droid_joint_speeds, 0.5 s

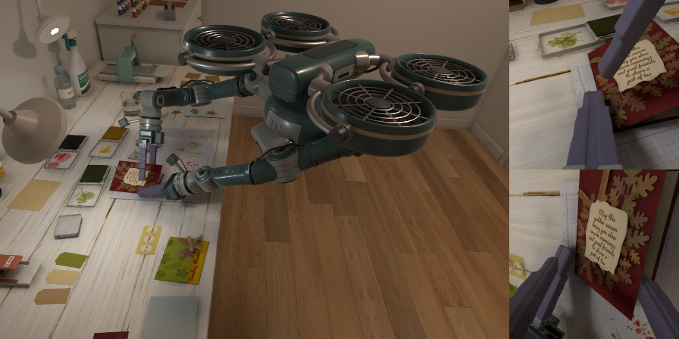R joints 34 59 -22 97 77 -81 -111, 411 -282 41, 38 32 -87, -66 -56 -50, 80. L joints 76 -19 -117 42 29 -5 -110, 454 -241 17, 48 -76 -45, -85 -53 0, 0. Torso joints 414. Camera 852 564 760, -59 -54 -60, -71 70 7

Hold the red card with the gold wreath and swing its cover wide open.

[0.00, 0.00, 0.00, 0.00, 0.00, 0.00, 0.00, 0.00, 0.01, 0.46, 0.31, 0.82, -0.30, -0.38, -0.01, 0.99, 0.000]
